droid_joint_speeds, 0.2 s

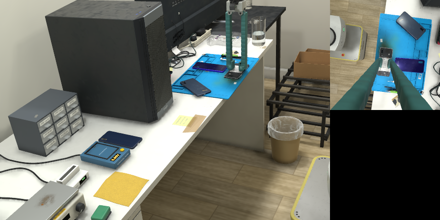R joints 15 11 108 5 62 -109, 691 -141 35, 0 8 -100, 100 2 0, 28. Torso joints 97. Camera -44 1710 922, 47 -74 -48, -87 -48 -11

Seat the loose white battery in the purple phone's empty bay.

[0.03, -0.02, -0.09, 0.05, 0.13, 0.05, 0.85, 0.001]
